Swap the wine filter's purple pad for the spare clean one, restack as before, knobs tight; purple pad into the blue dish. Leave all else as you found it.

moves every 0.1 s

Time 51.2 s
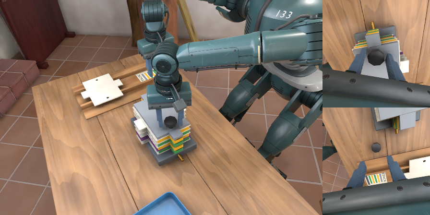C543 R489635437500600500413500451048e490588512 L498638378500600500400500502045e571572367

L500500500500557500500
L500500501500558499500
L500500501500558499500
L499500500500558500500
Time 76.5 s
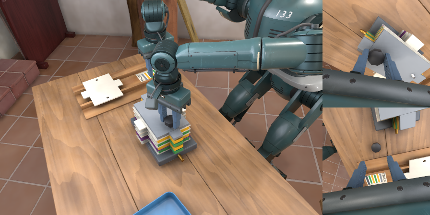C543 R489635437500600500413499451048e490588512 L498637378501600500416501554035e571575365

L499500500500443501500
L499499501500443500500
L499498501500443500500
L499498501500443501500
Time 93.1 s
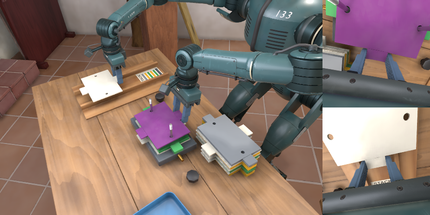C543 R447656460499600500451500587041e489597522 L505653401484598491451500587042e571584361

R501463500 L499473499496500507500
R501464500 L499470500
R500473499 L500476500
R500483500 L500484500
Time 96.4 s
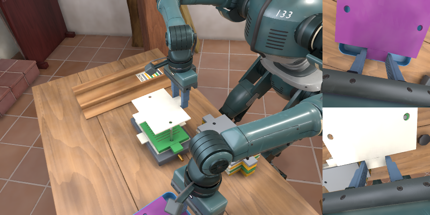C543 R507639402500600500451500587041e502584477 L507649311482597487441500581042e586594348

L499510501
L500503501
hold
hold
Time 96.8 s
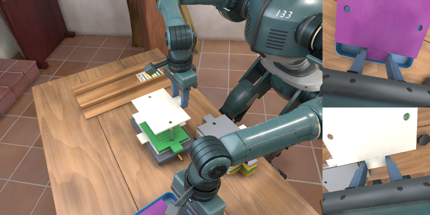C543 R507639402500600500451500587041e502584477 L507651312482597486441500581042e586595348

hold
hold
R500503500 L498503501502500497500
R500507500 L497508503504501495500
R500513501 L497517504503501496500
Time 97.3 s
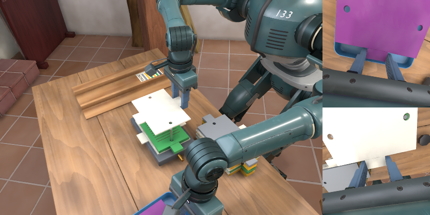C543 R507640402500600500451500587041e501584477 L506653312486598490442500581042e582596350

R500516501 L500523501501501498500
R500521500 L500525500
R500526500 L499523500
R500528500 L500518500
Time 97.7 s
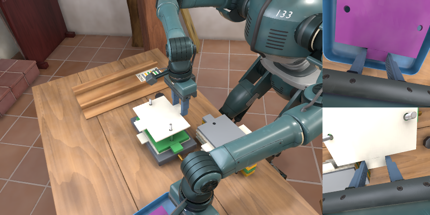C543 R507649402500600500451500587041e500589477 L506662313487599491442500582042e580601351

R500525500 L500512500
R500519500 L501506500
R500513500 L500502500
hold
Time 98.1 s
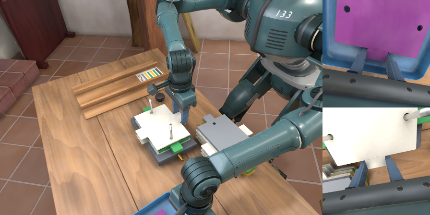C543 R507657402500600500451500587041e500593476 L506666313487599491442500582042e580603351

R500502500
hold
hold
R500500500500500500511 L500500500500500500510
hold
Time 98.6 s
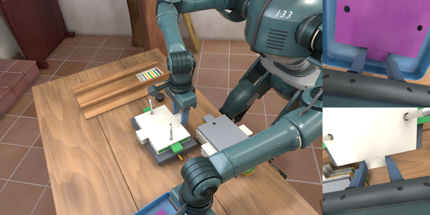C543 R507658402500600500451500587041e500593476 L506666313487599491442500582042e580603351

hold
hold
R500497500 L500497500
R500492500 L500491500
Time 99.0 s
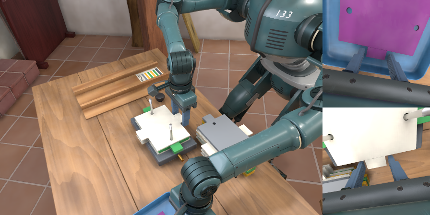C543 R507657402500600500451500587052e500593476 L506665313487599491442500582052e580602351

R501484500500497500500 L500481500
R504475499500492500500 L500469500
R510475498500481500497 L501462501501498500500
R518483498500465500500 L505463504501496500500
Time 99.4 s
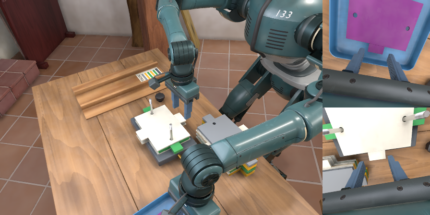C543 R508650402500600500444500583052e501589476 L506656313487599491442500581052e580597351

R523493498501455500500 L512472511502490500500
R524498497501451500500 L521484520503481500500e529481486
R525500496501451500497 L529494527505473500497
R524501497501451500500 L535499533506468499500
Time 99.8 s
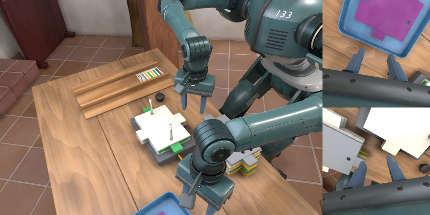C543 R518647400499600500403499525046e502589474 L514646320489599492423497564052e592590346

R524501497501450499500 L539500537506465499497
R524503497501451499500 L540501538506464499500
R520506498500460500500 L540501538506463499500
R512509499500476500500 L540501537505464498500
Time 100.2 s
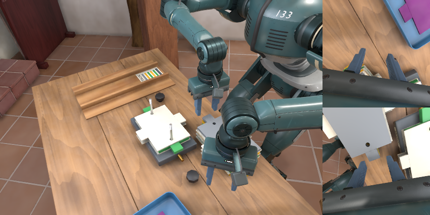C543 R527648400499600500407500464046e504591471 L528646334493600495403494524049e608587341

R504509499500490500500 L539500537505464497497
L539500537504464497500e528497498
R500501500 L536501534504467497500e525497499
L529502528503473498500
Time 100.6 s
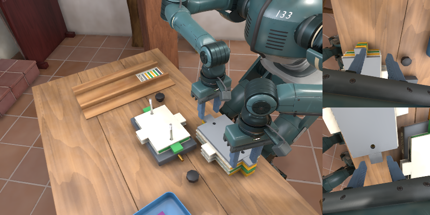C543 R529650399499600500413499451046e504592470 L546646351498600498405497468046e621586340

L521506519502481498500
L512510511501489498500
L505510505501495499500
hold
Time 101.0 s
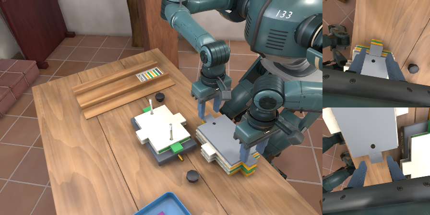C543 R529650399499600500413499451046e504592470 L552649357500600500413500451046e624588340

hold
hold
R500505500 L499505500
R500511500 L500511500
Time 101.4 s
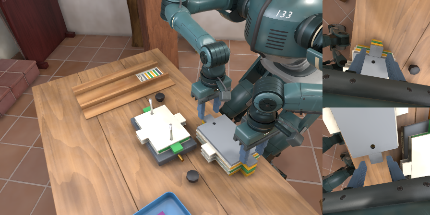C543 R529652399499600500413499451046e504593470 L552651357500600500413500451046e624588340

R500520500 L500520499
R500527500500499499500 L500527499
R500531500 L500531500
R499529500 L500529500
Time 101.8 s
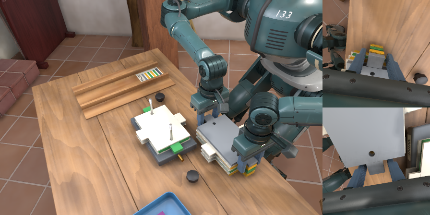C543 R529663399500600500413500451046e504598470 L552662356500600500413500450046e623591339

R500522500 L501522500
R500514500 L500514500
R500506500 L500507500
hold
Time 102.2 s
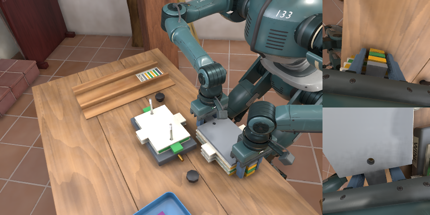C543 R529668399500600500413500451046e504602469 L552667356500600500413500451046e622594339

hold
R500500500500500500460 L500499500500500500460
R500500500500500500460 L500499500500500500460
R500500500500500500460 L500500500500500500460
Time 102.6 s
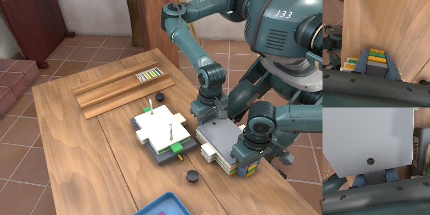C543 R529668399500600500413500451031e504602469 L552667356500600500413500450031e622594339

L500500500500500500467
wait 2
R500499500 L500499500
R500494500 L500494500
R500486500 L500486500
